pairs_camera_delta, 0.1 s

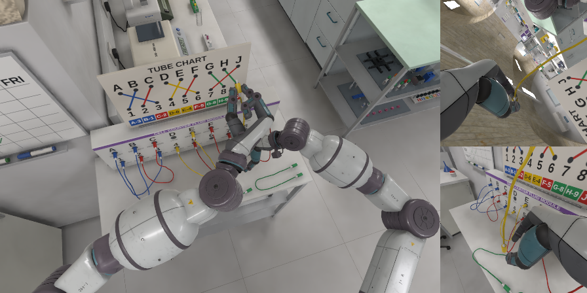R 78 66 994, -28 73 62, -76 -57 32, 17, tips 21 32 153, 23 84 155, 9 55 92. L 49 -134 645, -29 -92 27, -96 28 -8, 0, tips 21 -43 153, 24 -72 155, 9 -56 78. Base. Camera 2002, 0 -44 -90

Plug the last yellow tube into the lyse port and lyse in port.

R: position x=+0 y=+1 z=+0 rotation rx=+0.0 ry=+1.3 rz=-0.5 grip=+1 thumb thumb_x=+0 thumb_y=+0 thumb_z=+0 index index_x=+0 index_y=-1 index_z=+0 middle middle_x=+0 middle_y=+0 middle_z=+0 | L: position x=+1 y=+0 z=+0 grip=+1 thumb thumb_x=+2 thumb_y=-12 thumb_z=-4 index index_x=+3 index_y=+13 index_z=-5 middle middle_x=+0 middle_y=+0 middle_z=+0 | base forward=+0 left=+0 turn_left=+0.0
